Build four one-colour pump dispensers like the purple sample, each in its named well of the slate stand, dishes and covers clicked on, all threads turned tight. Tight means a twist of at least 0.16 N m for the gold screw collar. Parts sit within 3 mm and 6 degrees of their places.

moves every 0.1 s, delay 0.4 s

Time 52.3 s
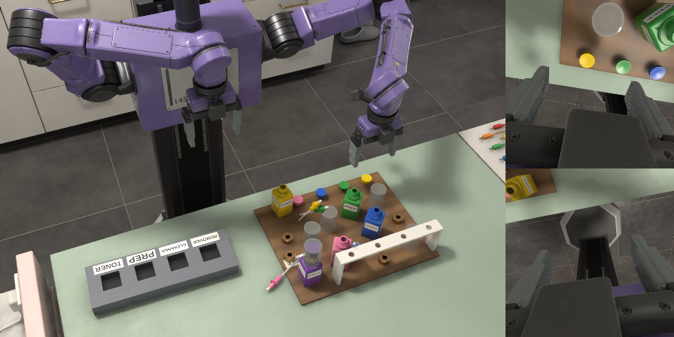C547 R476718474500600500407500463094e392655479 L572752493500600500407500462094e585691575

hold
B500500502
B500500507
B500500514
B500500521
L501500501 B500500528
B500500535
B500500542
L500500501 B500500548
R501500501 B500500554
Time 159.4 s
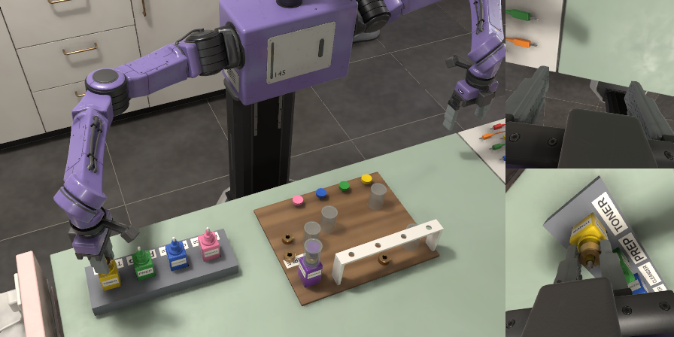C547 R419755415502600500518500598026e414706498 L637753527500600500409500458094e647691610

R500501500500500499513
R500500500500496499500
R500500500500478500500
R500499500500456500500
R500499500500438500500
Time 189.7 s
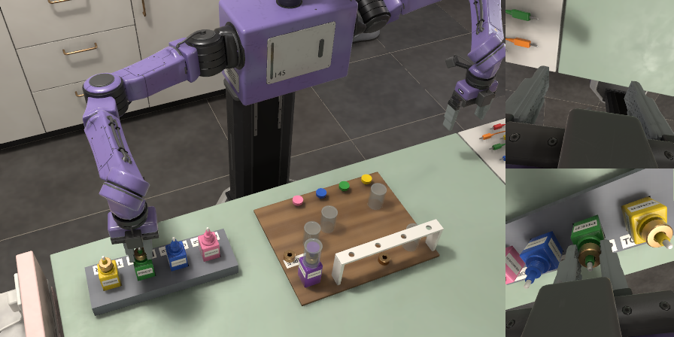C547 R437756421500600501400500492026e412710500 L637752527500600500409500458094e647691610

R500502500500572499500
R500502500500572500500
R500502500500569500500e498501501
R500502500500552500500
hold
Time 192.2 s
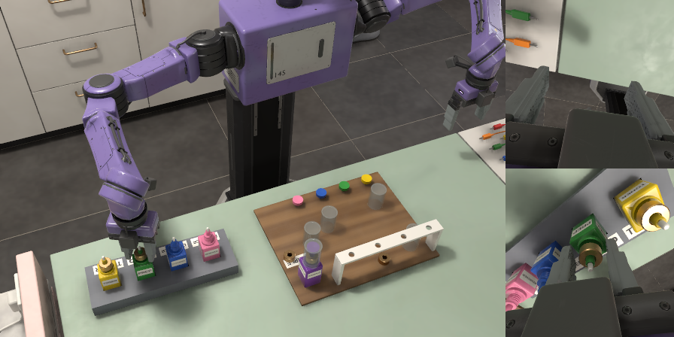C547 R437756421500600500400500501039e412711500 L637752527500600500409500458094e647691610

R500500500500426501500e500504499
R501500501500426501500
R500500501500425501500
R501499501500425500500
R500500500500426500500
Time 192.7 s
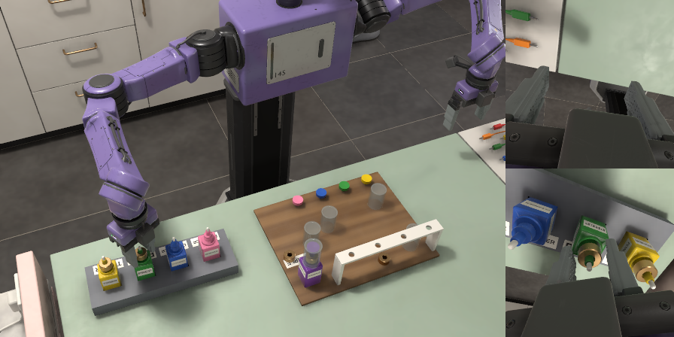C547 R437756421500600500444500417039e412711500 L637752527500600500409500458094e647691610

R500500500500426500500
R500500500500426500500
R500500500500426500500
R500500501500426500500
R499500501500430500500e500505500 Le501500500
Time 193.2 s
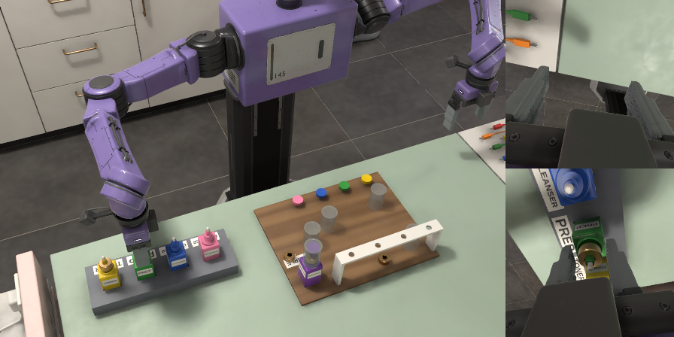C547 R437756421499600500530500405039e412712500 L637752527500600500409500458094e647691610

R499500501500448500500
R499500500500469500500
hold
hold
hold
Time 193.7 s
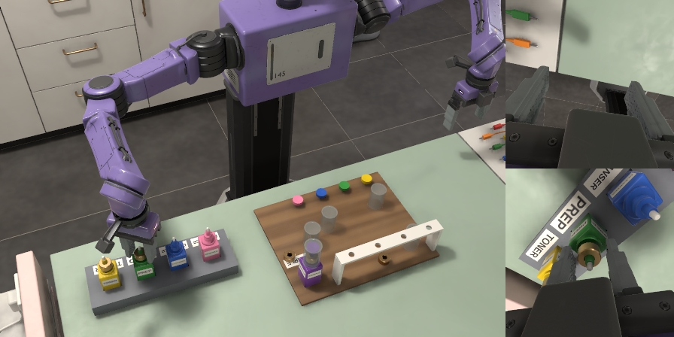C547 R437756421500600499596500473039e411712501 L637752527500600500409500458094e647691610

R500500500500500500461
hold
hold
hold
hold
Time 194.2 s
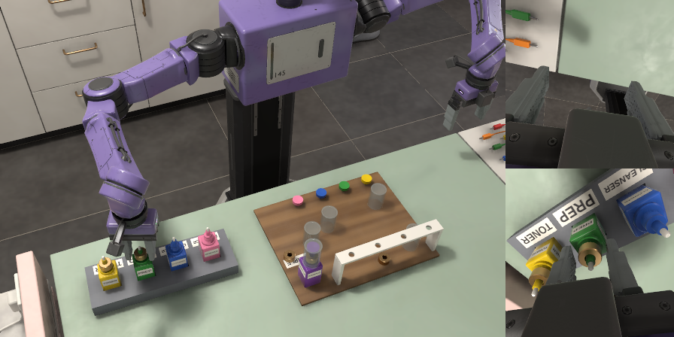C547 R437756421500600499600500499039e411713501 L637752527500600500409500458094e647691610

hold
R500501500500508500500
R500502500500518500500
R500502500500537500500
R500502500500553500500
R501502500500565500500
R501502500500571500500
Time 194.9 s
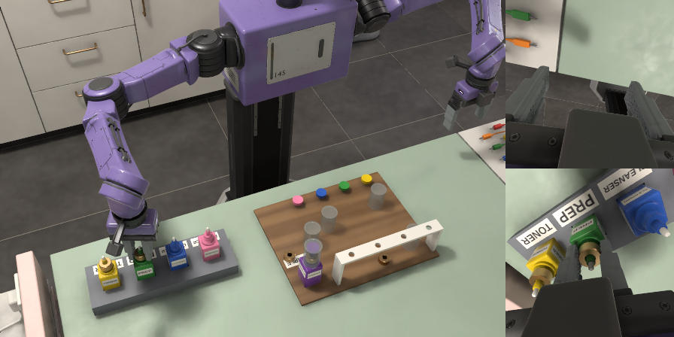C547 R437756421500600499600500496026e411713501 L637752527500600500409500458094e647691610

R501502500500574500500
R500502500500575500500
R500502500501575500500
R500502499501574500500
R500502499500574500500e501501498
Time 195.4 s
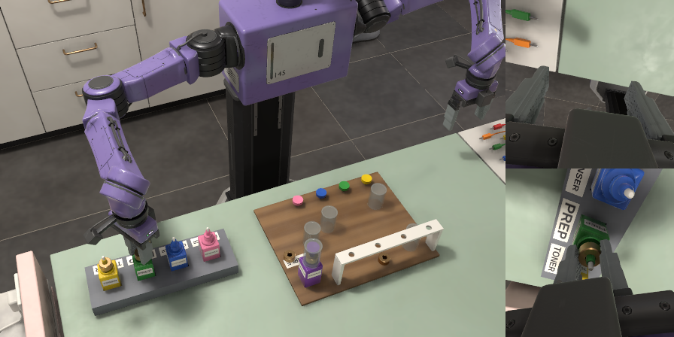C547 R437756421499600499572500430026e411713501 L637752527500600500409500458094e647691610

R500502499500574500500
R500502500500575500500
R500502499500575500500
R500502499500575500500
R500502499500574500500
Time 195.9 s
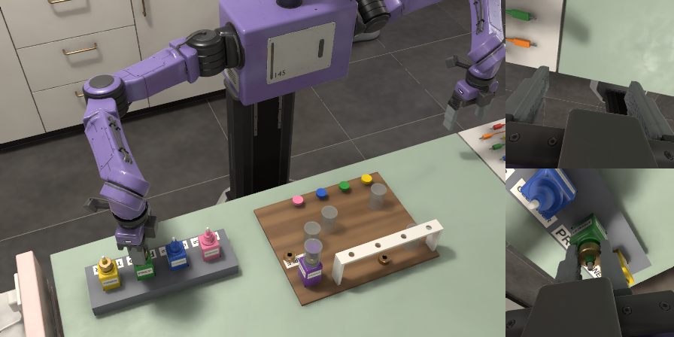C547 R437756421499600500481500402026e412711500 L637753527500600500409500458094e647691610

R500502499500574500500
R500502500500574500500
R500502500499575500500e499502501 Le501500500
R500502500499575500500
R500502500499575500500
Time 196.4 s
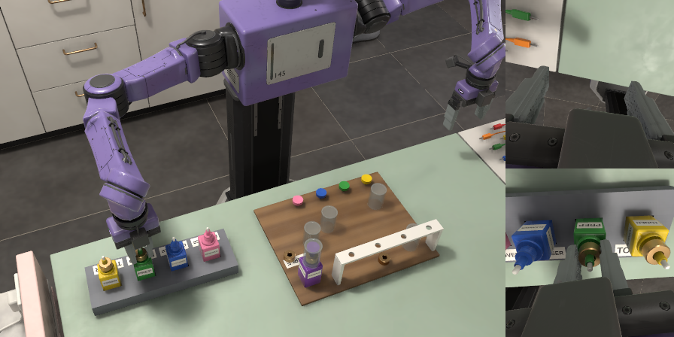C547 R437756421499600501408500462026e412711500 L637752527500600500409500458094e647691610

R500502499500573500500
R500502499500567500500
R500502499500560500500
R500502500499551500500
R500502500499545500500
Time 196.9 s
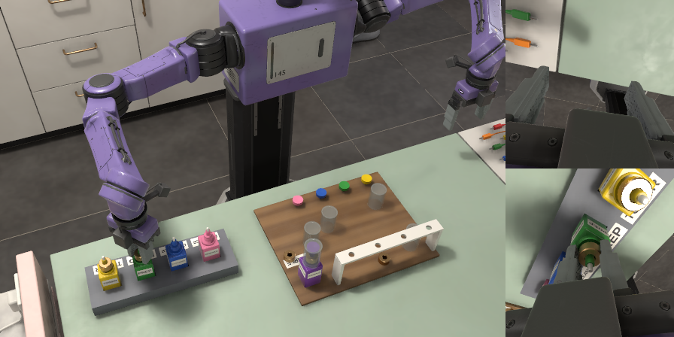C547 R437756421500600501418500557026e412711500 L637752527500600500409500458094e647691610

R500502500500541500500
R500502500500537500500
R500502500500527500500
hold
hold
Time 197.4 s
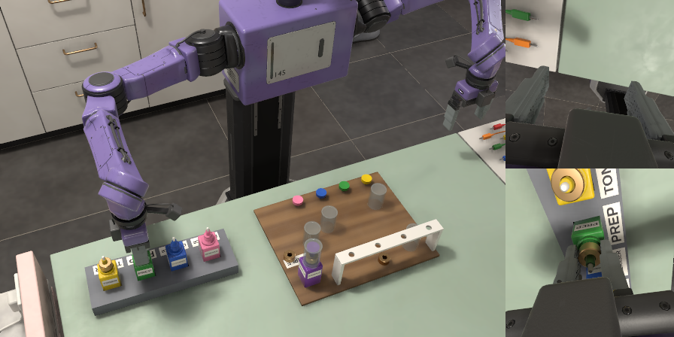C547 R437757421501600500477500597026e411710501 L637752527500600500409500458094e647692610

hold
hold
hold
R499502500500502500514
hold
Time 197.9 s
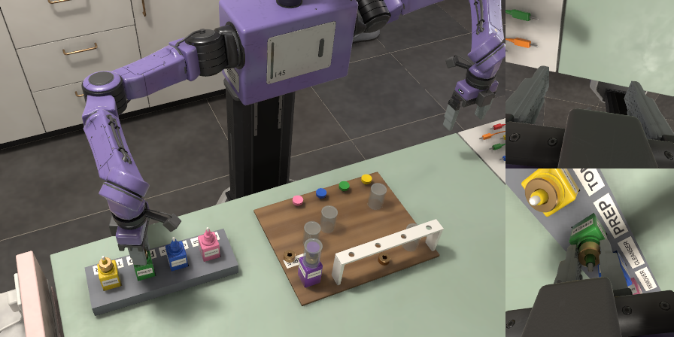C547 R437757421501600500504500600025e411710501 L637753527500600500409500458094e647691610

hold
hold
R500499500
hold
hold
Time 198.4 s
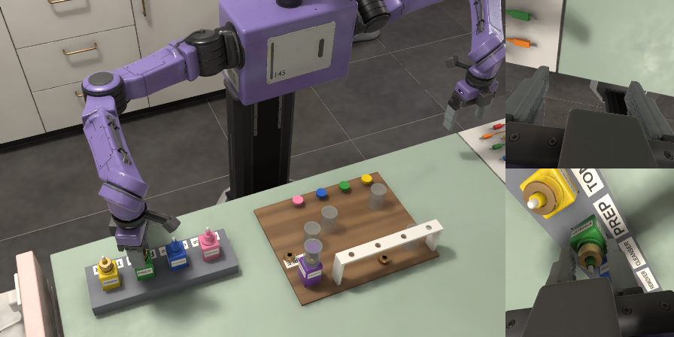C547 R437757421501600500506500600039e411710501 L637753527500600500409500458094e647692610

hold
R500488500
R502476500500498500500
R511464502500492500500
R522461504500483500500e507494492
R534468506500471500500e509496490
R543480507500459500500
R551491508500449500500
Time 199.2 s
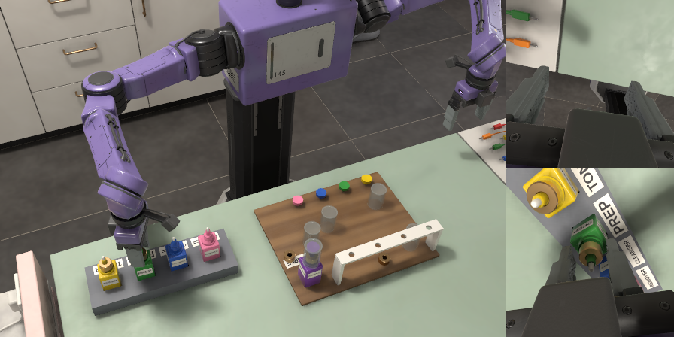C547 R437755421501600500506500600039e411709501 L637752527500600500409500458094e647691610

R557496509500442500500
R562499511500439500500
R566499512500437500500e521499480
R569500512500436500500e524501479
R570501512500436500500e527502478
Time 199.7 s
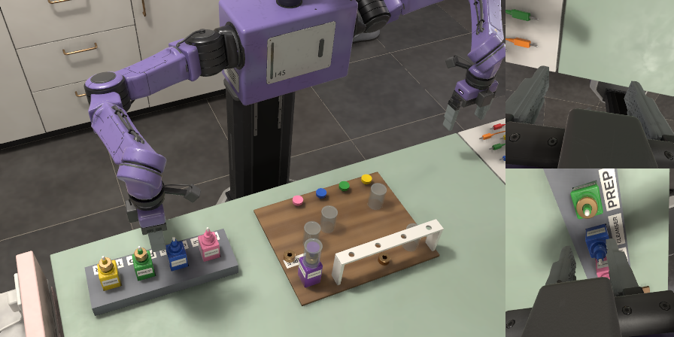C547 R449744423501600500468501595039e414707498 L637753527500600500409500458094e647692610

R569505512500436500500e529504478
R567508511500436500500e533506477
R565514511500436500500e533510479 Le499497500
R562520511500436500500e535514479
R560528510500436500500e533518482
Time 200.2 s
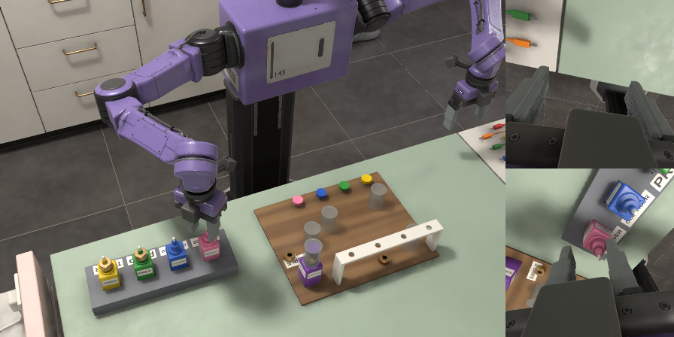C547 R474743427500600500408500539039e422707491 L637752527500600500409500458094e647691610

R556534510500437500500e534522485
R552539509500438500500e534527486
R548541508500442499500e532529489
R539536507500451499500e526527493
R529529505500462499500
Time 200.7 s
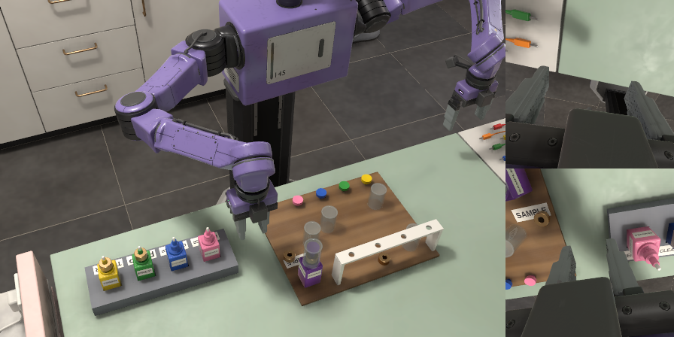C547 R499749432500600500410500456039e435711482 L637753527500600500409500458094e647691610

R517518503500477500500
R509509502499488500500
hold
R501501501
hold
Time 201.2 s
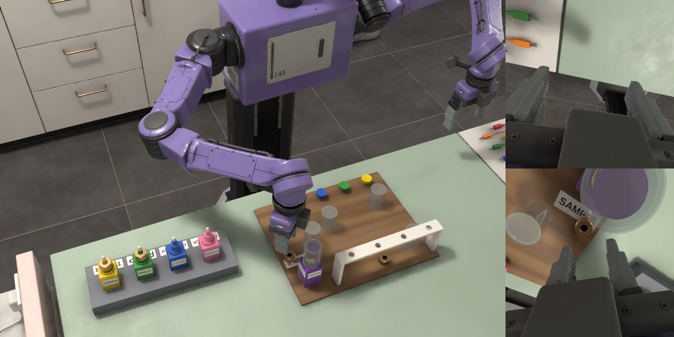C547 R517763435500600501463500407039e447721478 L637753527500600500409500458094e647691610

hold
hold
R499509499
R499517499
R499524499
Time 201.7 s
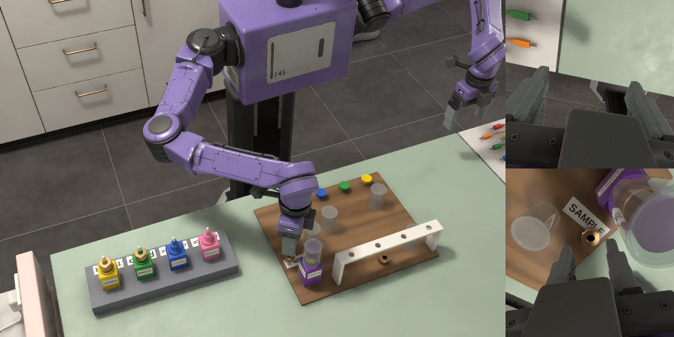C547 R519766435500600500473500404039e448722478 L637753527500600500409500458094e647691610

R500526500501500499500
R500525500e499515503
R500522500e500513502
R500516500
hold
hold
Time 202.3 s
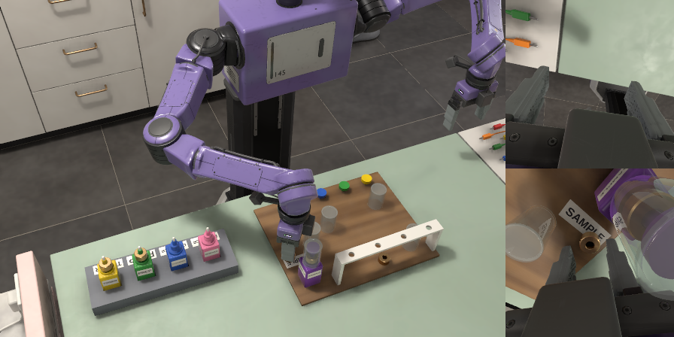C547 R519771435500600500473500404039e448724478 L637753527500600500409500458094e647691610

hold
hold
R499500500500500500461
hold
hold
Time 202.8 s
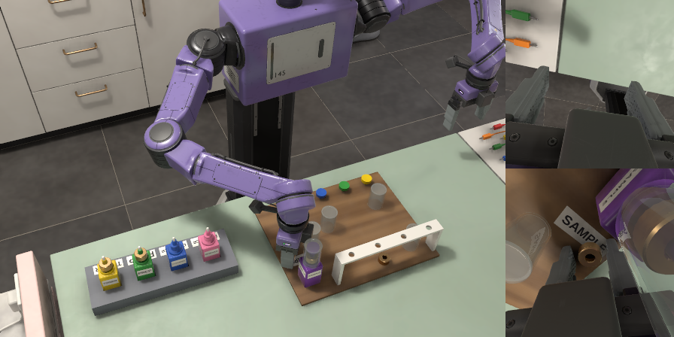C547 R519777435500600501473501404039e448728479 L637753527500600500409500458094e647691610

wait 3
R500490500
R499481500
R497472500499499500500
R492468500500496500500
R482464498500491500500e487485502
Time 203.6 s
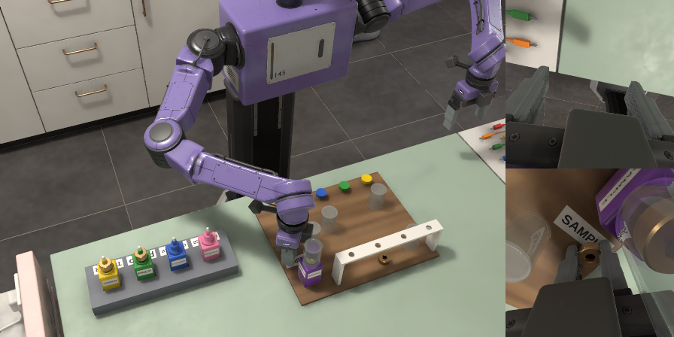C547 R519777435500600501473501404026e448728479 L637753527500600500409500458094e647691610

R471460497500484500500e482487504
R462457496500479501500e476485507
R456455495500476501500e475485508
R453455495500475501500e473483510
R450459495501475501500e472486512
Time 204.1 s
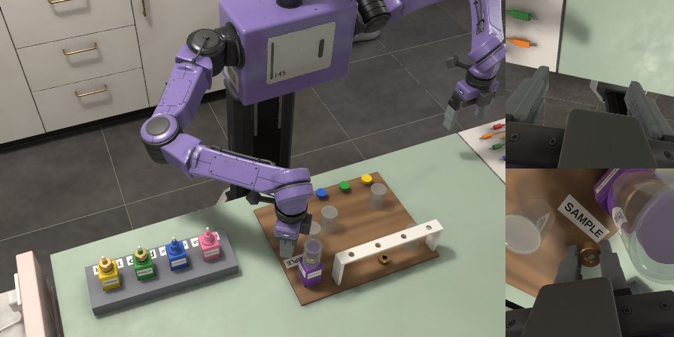C547 R518769435501600500475500403026e446723479 L637753527500600500409500458094e647691610

R447464494501474500500e472487513
R444470494501474500500e472492515
R441476493500474500500
R438483493500474501500
R437491493500474501500
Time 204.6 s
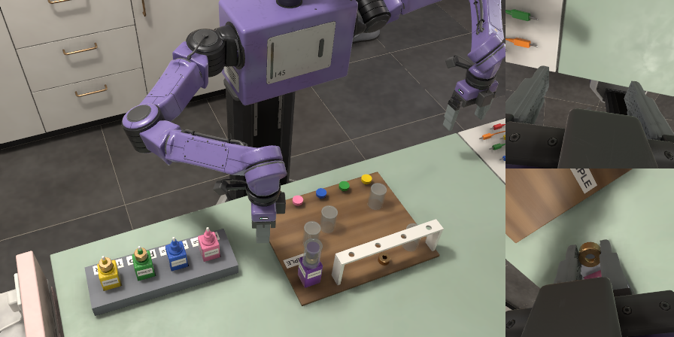C547 R501751433500600500506500400026e436717482 L637752527500600500409500458094e647691610

R438497493500475501500
R441502494500476501500
R446504494500478500500
R454508495500481500500e481498516
R463510496500485500500e484497515
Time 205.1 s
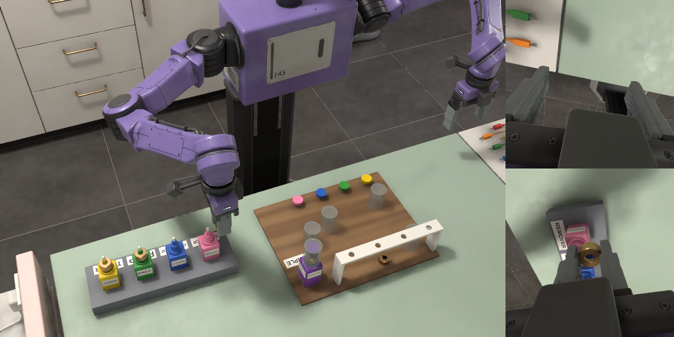C547 R478742430500600500540500408026e425715488 L637752527500600500409500458094e647691610

R476509498
R487506499
hold
hold
hold
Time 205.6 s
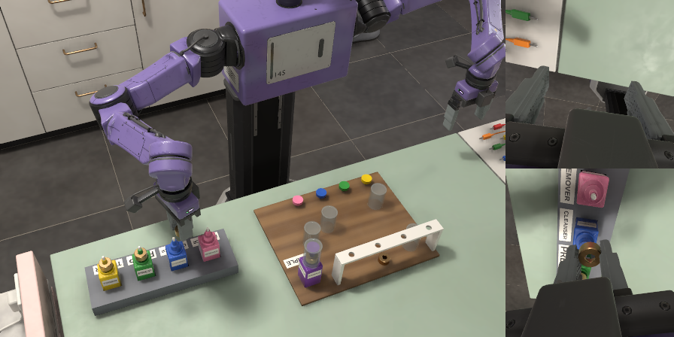C547 R460744428500600500563500422026e416715495 L637752527500600500409500458094e647691610

hold
R499504500
R499509500
R499516500
R500520500
R500519500
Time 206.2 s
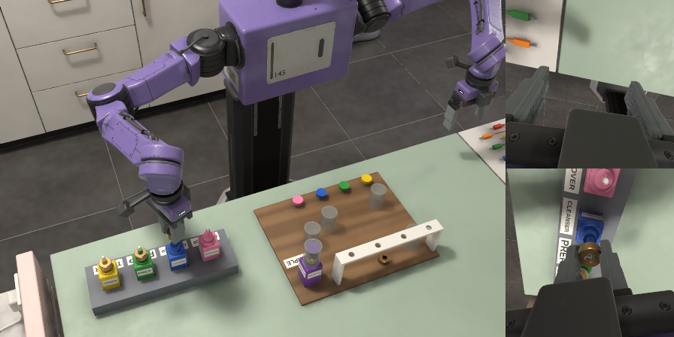C547 R455746428500600500567500426026e415714497 L637753527500600500409500458094e647691610

R500516500
R500513500
R500511500500503500500
R500509500500522500500
R500505500500545500500
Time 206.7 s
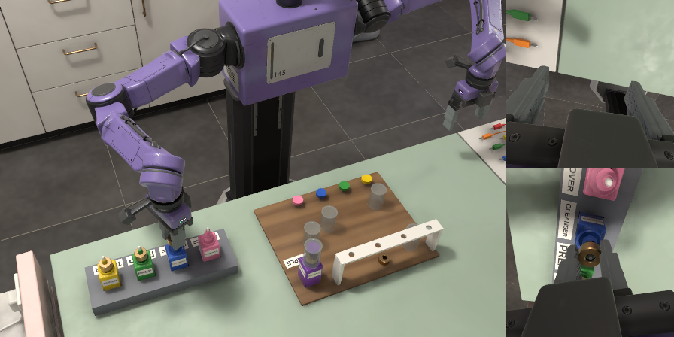C547 R455752427500600500567500426026e414715498 L637752527500600500409500458094e647691610

R500503500500563500500
R500503499500572500500e500499501
R500503499500575500500
R500503499500576500500
R500503499500577500500
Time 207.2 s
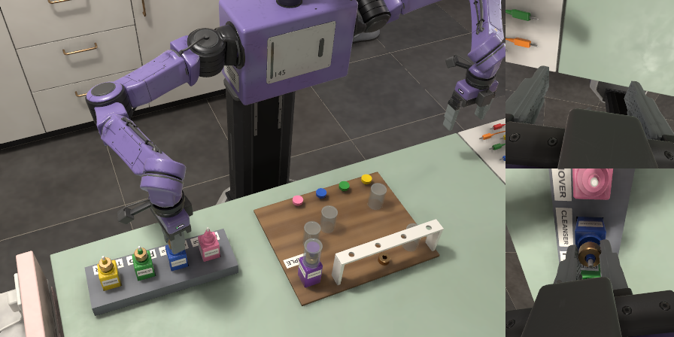C547 R455755428500600500546500411026e413716498 L637752527500600500409500458094e647691610

R499503499500577500500
R499503499500577500500e499498502
R499503500500577500500
R499503500500577500500
R499503500500577500500
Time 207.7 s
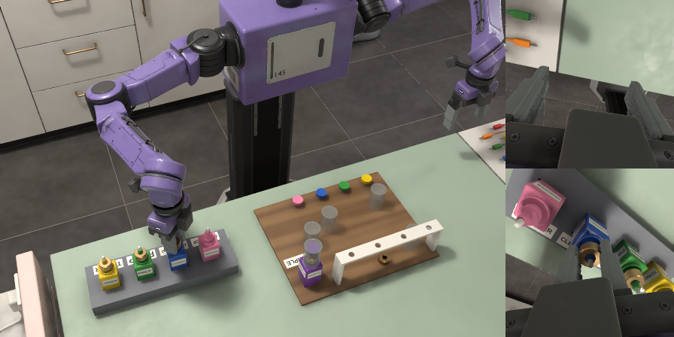C547 R455755427500600500451500413026e413715499 L637753527500600500409500458094e647691610

R499503500500577500500e499499500
R499503500500577500500
R499503500500577500500
R499503500500576500500
R499503500500576500500
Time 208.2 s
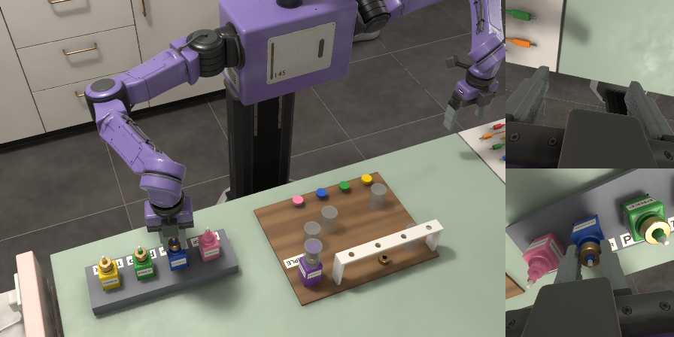C547 R455755427500600500400500496026e413713499 L637752527500600500409500458094e647691610

R499503500500573500500e500500500 Le501500500
R500503500500554500500
R500502500500533500500
R500502500500514500500
hold
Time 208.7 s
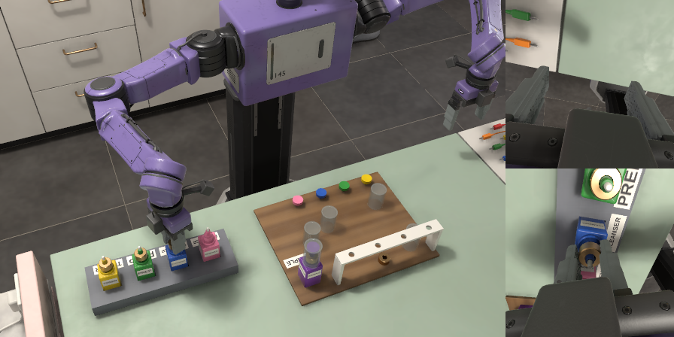C547 R455755427500600499444501583026e413712499 L637752527500600500409500458094e647691610

hold
hold
R499501500500500500513
R499501500500496500500
R500500500500478500500
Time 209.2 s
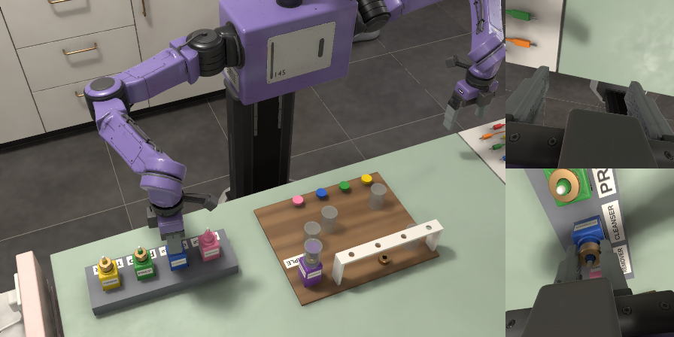C547 R455755427500600499478501598026e413713499 L637752527500600500409500458094e647691610

R500499500500457500500
R501498500500439500500
R500499500500430500500
R500499499500427500500
R500500499500426500500e501505499 Le500500499
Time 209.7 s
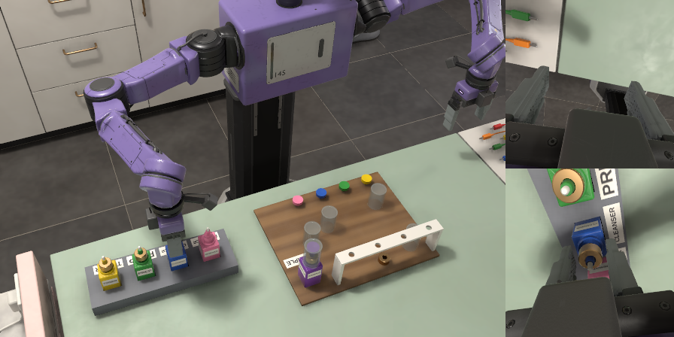C547 R454756427500600499474501596039e412713499 L637753527500600500409500458094e647691610

R500500500500425500500
R500500500500425500500
R500500500500425500500
R501500500500426500500
R501500500500426501500
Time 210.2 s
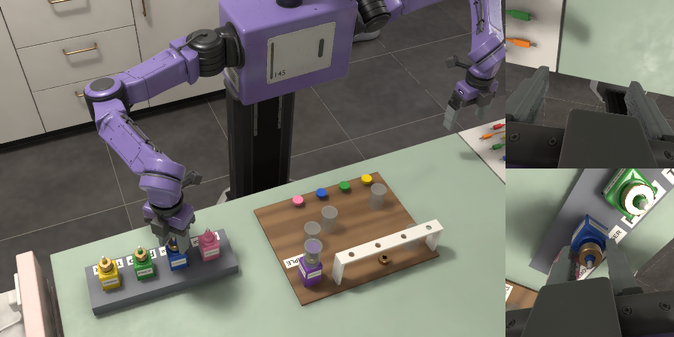C547 R455755427501600499405501532039e413713499 L637752527500600500409500458094e647691610

R501500500500426501500e502505498 Le500500501
R500500500500426501500
R500500501500425500500
R500500501500425500500
R500500501500425500500
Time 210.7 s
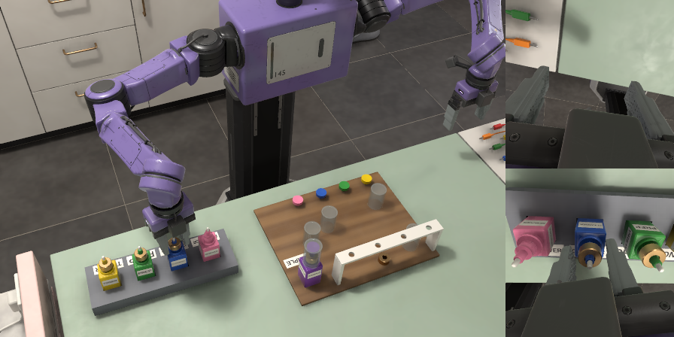C547 R455755427501600500416501446039e413714499 L637752527500600500409500458094e647691610

R500500501500426500500
R500500500500426500500e502505499
R500500500500426500500
R500500500500426500500
R500500500500426500500
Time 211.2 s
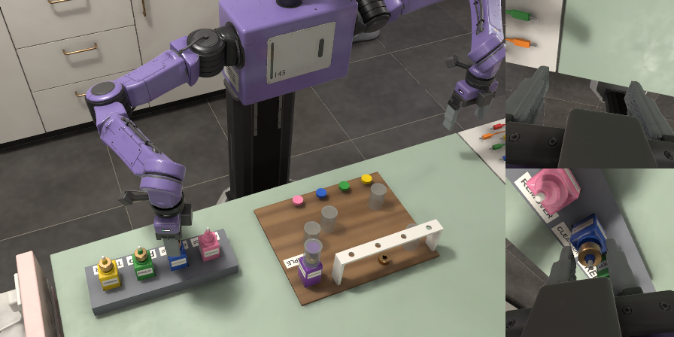C547 R455755427500600500510500401039e413715499 L637752527500600500409500458094e647691610

R500500500500425500500
R500500501500425500500e501505500
R500500500500429500500 Le500497500
R500500500500448500500
R499500500500469500500
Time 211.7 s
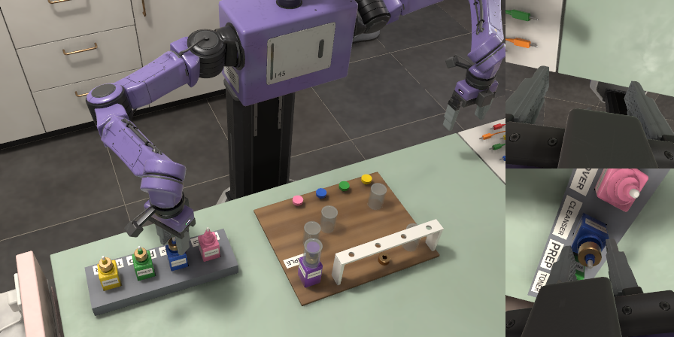C547 R455755427500600501589500454039e413716498 L637752527500600500409500458094e647692610

hold
hold
hold
R500500500500500500461
hold
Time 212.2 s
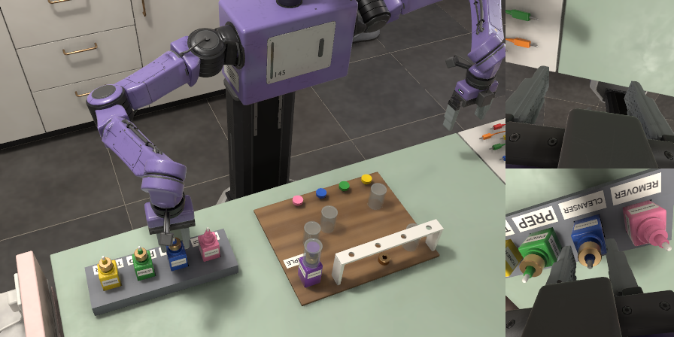C547 R455755427499600500596500527039e414717498 L637752527500600500409500458094e647691610

hold
hold
hold
hold
R500501500500508500500
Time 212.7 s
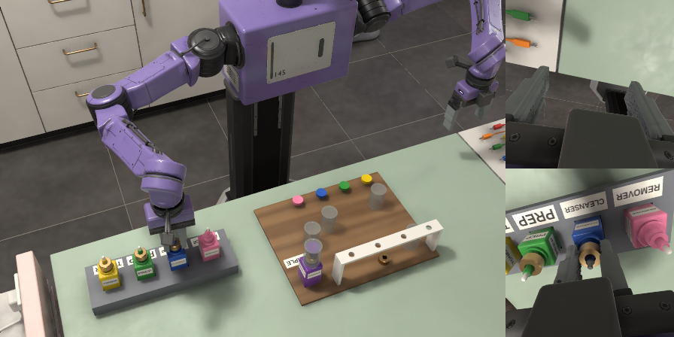C547 R455755428499600500596500529026e414717498 L637752527500600500409500458094e647691610

R500502500500518500500
R500502500500536500500
R500502500500552500500
R500502500500563500500e500501501
R500502500500569500500
R500502500500571500500
R500502499500571500500
R500502499500571500500
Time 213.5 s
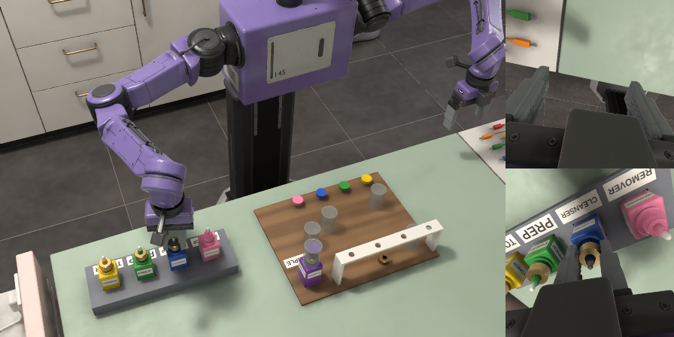C547 R455755428499600500600501500026e413716498 L637752527500600500409500458094e647691610

R500502499500571500500
R500502499500572500500
R500502499500572500500e500499502
R500502499500572500500
R500502499500571500500
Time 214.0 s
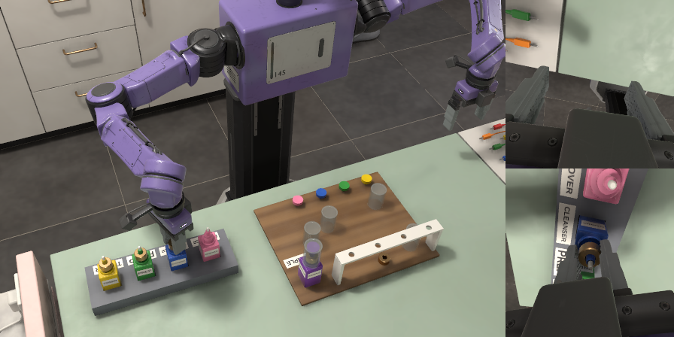C547 R455755428500600501567500426026e413716498 L637752527500600500409500458094e647691610

R500502499500571500500
R500502499500571500500
R500502499500572501500
R499502499500572501500e498499501
R499502500500572500500
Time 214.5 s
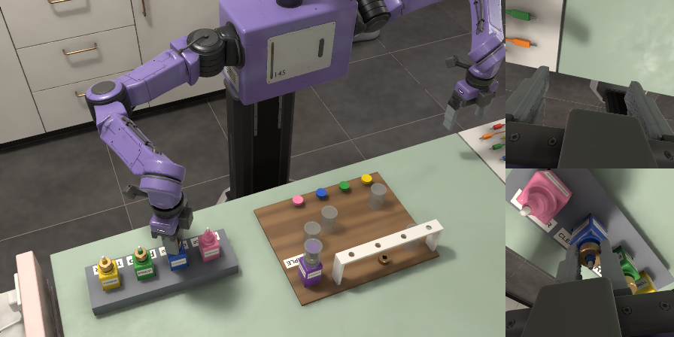C547 R455756427501600501478501402026e413715499 L637752527500600500409500458094e647691610

R499502500500571500500
R499502500500571500500
R499502500500571500500
R499502500500571500500e500500500 Le500499500
R499502500500571500500
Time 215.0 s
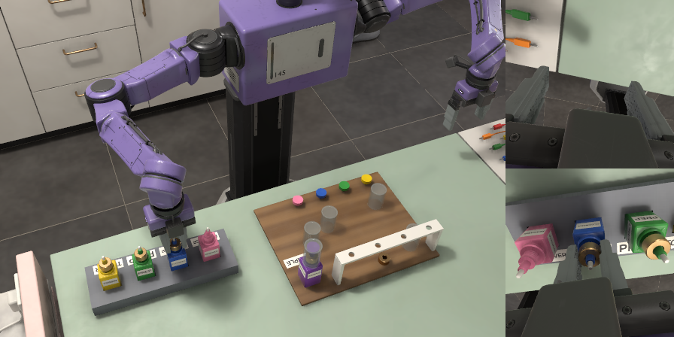C547 R455756427501600500405501470026e413713499 L637753527500600500409500458094e647691610

R499502500500571500500
R500502500500568500500
R500502500500551500500
hold
hold
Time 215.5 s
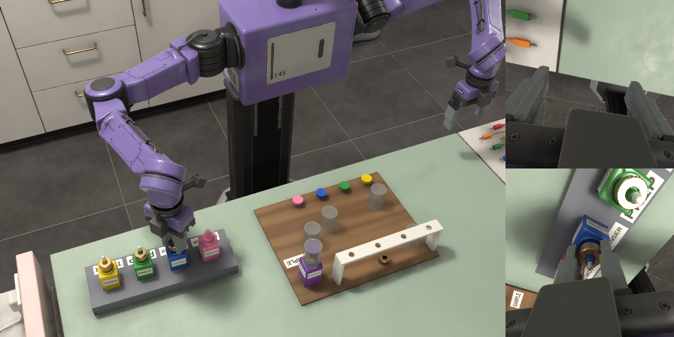C547 R455756427500600499420501560026e413713499 L637752527500600500409500458094e647691610

hold
hold
hold
R500501500500500500513
R500500500501496500500
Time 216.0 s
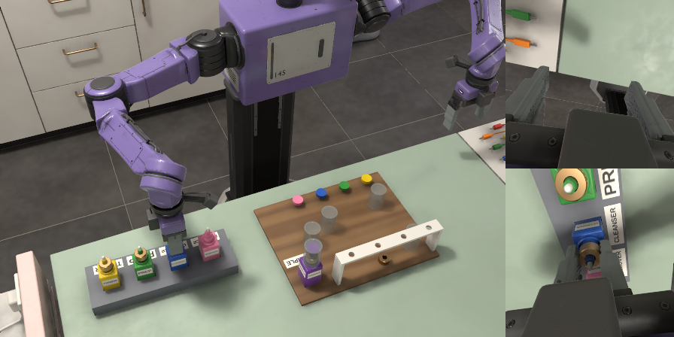C547 R455756427500600499471501596026e412712499 L637752527500600500409500458094e647691610

R500499500500477500500
R500498500500455500500
R500499500500437500500e500504500 Le500499500
R500500500500429500500
R500501500500426500500
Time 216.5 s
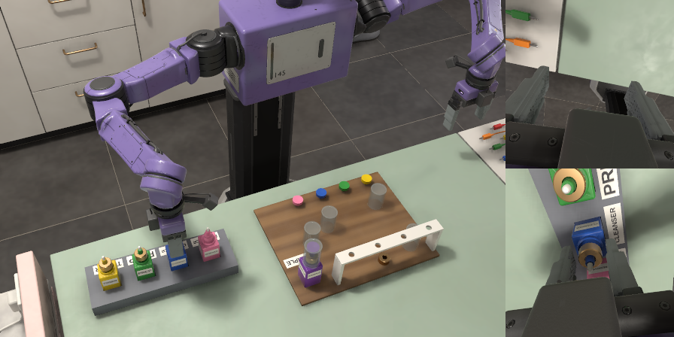C547 R455756427500600500470500595039e412712499 L637753527500600500409500458094e647691610

R500500499500425500500
R500500500500425500500
R500499500500425500500
R500500500500425500500e501505498 Le500500499
R500500500500424500500
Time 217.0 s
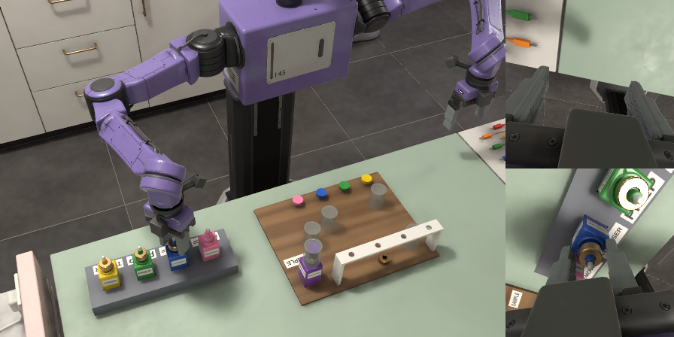C547 R455756427500600499409501542039e413713499 L637752527500600500409500458094e647691610

R500500500500424500500
R500500500500424500500
R501500500500424500500
R501500501500424501500
R501500501500425500500e502504499
